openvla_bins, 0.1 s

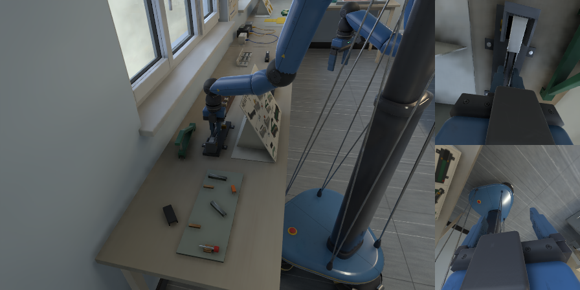R 555 -369 1229, 6 79 61, 81 -40 44, 94. L -7 -61 1233, 6 79 61, -97 -10 23, 19. Base. Camera 1501, -6 -79 -61

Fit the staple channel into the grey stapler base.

128 128 128 128 128 128 255 128 128 128 128 128 128 21 128 128 128
